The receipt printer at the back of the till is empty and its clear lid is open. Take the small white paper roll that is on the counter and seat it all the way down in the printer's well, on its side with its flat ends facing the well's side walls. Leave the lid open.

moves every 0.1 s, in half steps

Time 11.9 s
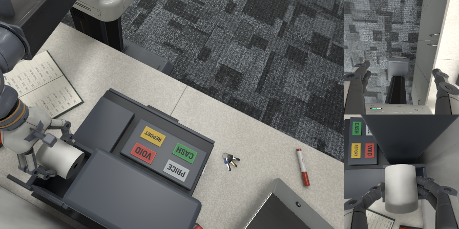C565 R456642288530592476456492411061t500459645i512536646m488538647e441591327 L590627434500600500455500411126t500575645i512426647m488426647e575575453

R505526491502498496500
R500538491504498497500
R496552494505500496500
R492558494505500496500
R492556494504500497500
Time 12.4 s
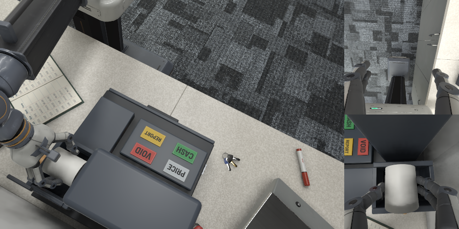C565 R455656285533592480456497410061t500459645i512536646m488538647e439602322 L590627434500600500455500411126t500575645i512426647m488426647e575575453

R496550495503500499500
R498542499
R497532501502500501500
R497520501
R499514502
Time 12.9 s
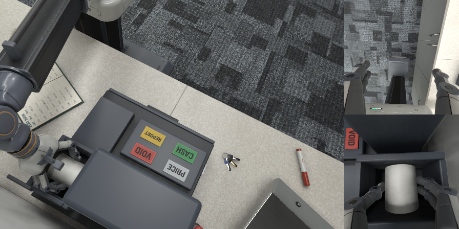C565 R455666284533592482456498410061t500459645i512536646m488538647e438612320 L590627434500600500455500411126t500575645i512426647m488426647e575575453

R500506504
R500502504
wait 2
Rt500514498i500489498m500488498
R501498503t500499500i500499500m500499500
R501492503t500499500i500501500m500502500
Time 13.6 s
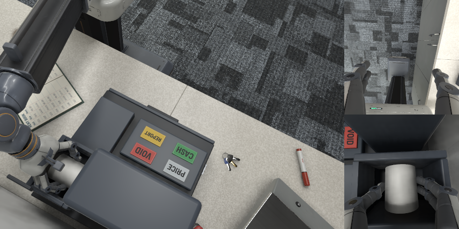C565 R455667284533593482456499410063t500458645i512537646m488539647e438613319 L590627434500600500455500411126t500575645i512426647m488426647e575575453

R500486504t500497500i500503500m500503500
R500474504i500503500
R500462504
R501454507495500502500t500501500i500504500m500502500
R503444511491500504500t500501500
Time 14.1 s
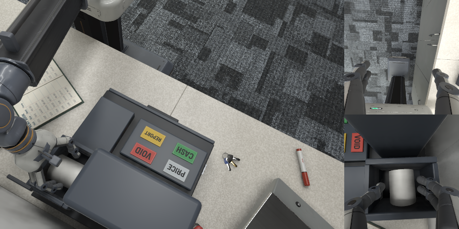C565 R455658284533592480456496410068t500456645i512541646m488542647e438607321 L590627434500600500455500411126t500575645i512426647m488426647e575575453

R508430520487500507500
R510420530485500508500
R511422539483500507500
R514428548485500508500
R516438548487500507500
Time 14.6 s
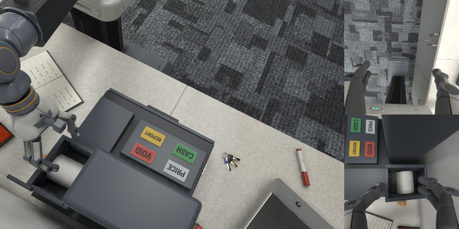C565 R458639293526591467457480412068t500456645i512542646m488542647e444592336 L590627434500600500455500411126t500575645i512426647m488426647e574575453

R513450545488500505500
R509466534492500503500
R508478524495500502500
R504488513
hold
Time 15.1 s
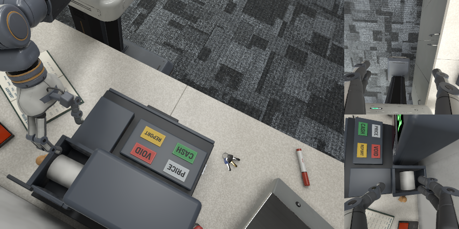C565 R460633300524589462457474413068t500456645i512542646m488542647e448587347 L590627435500600500455500411126t500575645i512426647m488426647e575575453

hold
hold
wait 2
R498498504
hold
hold
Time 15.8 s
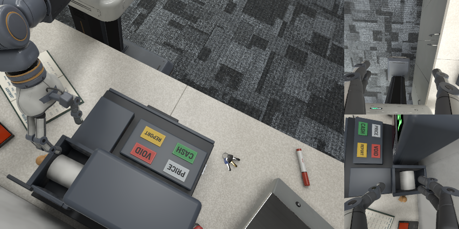C565 R460633300524589462457474413068t500456645i512542646m488542647e448587347 L590627434500600500455500411126t500575645i512426647m488426647e575575453

hold
hold
hold
R499496502
hold
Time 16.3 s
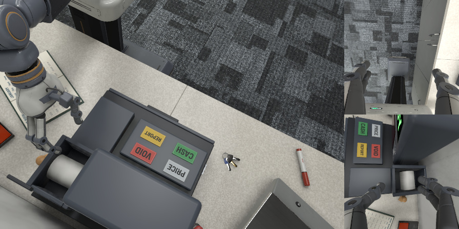C565 R460633300524589462457475413068t500456645i512542646m488542647e447587346 L590627434500600500455500411126t500575645i512426647m488426647e575575453

hold
hold
hold
hold
hold
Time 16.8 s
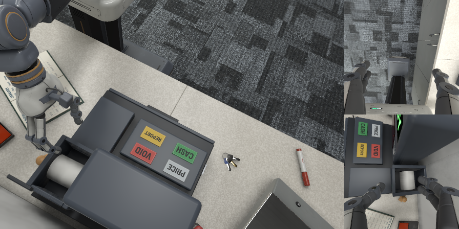C565 R460633300524589462457475413068t500456645i512542646m488542647e447587346 L590627434500600500455500411126t500575645i512426647m488426647e575575453

done
